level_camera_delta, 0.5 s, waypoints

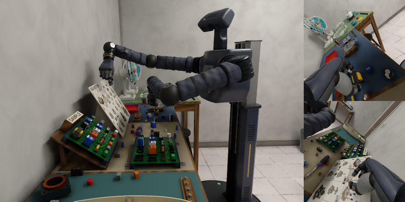R -235 138 1144, 0 100 0, -2 0 -100, 8, tips 15 31 124, 15 63 126, 7 44 74, -10 40 66, -21 39 59. L 17 339 1267, 0 100 0, -1 0 -100, 23, tips 15 -20 124, 16 -72 125, 7 -44 70, -10 -40 62, -21 -40 56. Base. Camera 401, -1 21 98, 100 3 0

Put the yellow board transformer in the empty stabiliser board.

R500500499t500500500i500500500m500500501r500500501l500500500 L484452393498501497485t501488498i501512497m500500494r500499495l500498496
